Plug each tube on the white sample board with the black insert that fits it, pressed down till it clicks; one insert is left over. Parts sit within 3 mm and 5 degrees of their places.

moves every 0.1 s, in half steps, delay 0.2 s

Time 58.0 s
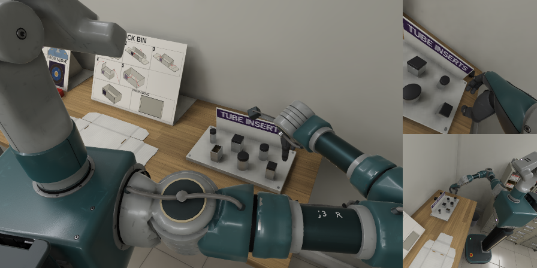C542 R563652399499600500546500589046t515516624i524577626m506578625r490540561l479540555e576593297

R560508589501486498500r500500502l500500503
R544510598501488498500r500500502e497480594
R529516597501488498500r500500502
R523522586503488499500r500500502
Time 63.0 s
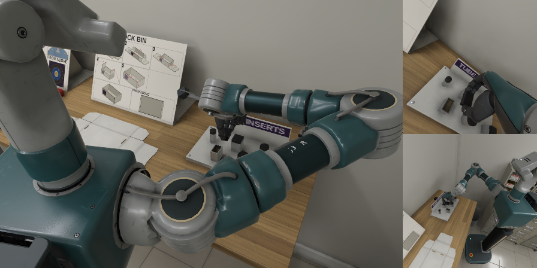C542 R510649413500600500547500589032t514522624i523569625m506570625r490542556l478542551e567582346

R491518497
R497506497
hold
hold
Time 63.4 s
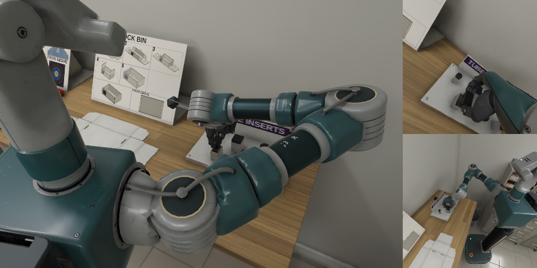C542 R507653412500600500547500588032t514522624i523569625m506570625r490542556l478542551e565584349

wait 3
R497504501500504500500
R497514503500508500500
R497522503500508500500
R496526501
R496526499
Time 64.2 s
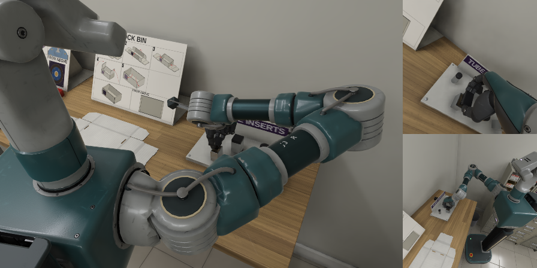C542 R507655413499600500550500587032t514522624i523569625m506570625r490542556l478542551e564585351

R498522499
R498520499
R498516499
R498518499
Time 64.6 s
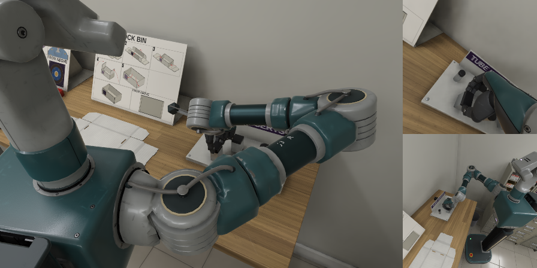C542 R507660413499600500551500586032t514522624i523569625m506569625r490542556l478542551e564587352

R499518497
R499518497t504530491m500488496r500501499
Rm500487496
R499518497
